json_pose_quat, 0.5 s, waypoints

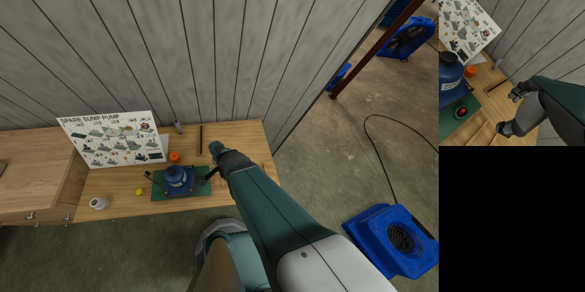R -36 459 1099, 0 0 -100, -17 99 0, 55, tips 15 12 124, 24 82 125, 7 83 126. Base. Head 83 62. Camera -51 237 1635, 6 47 -88, 99 -12 0
{"arm": {"position": [-0.036, 0.459, 1.099], "rotation": [0.002, 0.086, -0.996, 0.000], "gripper": 0.055, "thumb": [0.015, 0.012, 0.124], "index": [0.024, 0.082, 0.125], "middle": [0.007, 0.083, 0.126]}, "base": [0.000, 0.000, 0.000], "head": [1.451, 1.081]}

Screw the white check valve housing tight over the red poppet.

{"arm": {"rotation": [0.000, 0.085, -0.996, 0.000], "thumb": [0.016, 0.012, 0.124], "middle": [0.007, 0.083, 0.125]}, "base": [-0.144, 0.000, 0.003]}
